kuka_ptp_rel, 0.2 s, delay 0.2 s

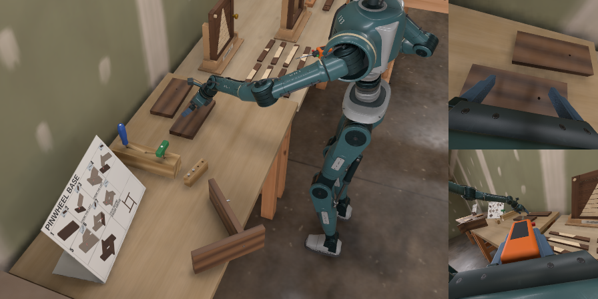R joints -57 6 28 123 -54 65 -110, 212 -235 977, 72 69 -1, 69 -72 0, 42. L joints 63 29 -87 56 45 -38 -130, 684 240 871, 63 0 -77, 1 -100 1, 110. Torso joints 496. Base. Camera -123 1676 2240, 29 -64 -71, -92 -40 -2

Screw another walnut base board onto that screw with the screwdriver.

R: PTP_REL {A1 0.07, A2 0.05, A3 -0.06, A4 0.02, A5 -0.09, A6 -0.11, A7 0.10}
R: GRIP(31.7)
L: PTP_REL {A1 -1.02, A2 -3.07, A3 0.43, A4 -6.29, A5 2.80, A6 2.65, A7 -4.09}
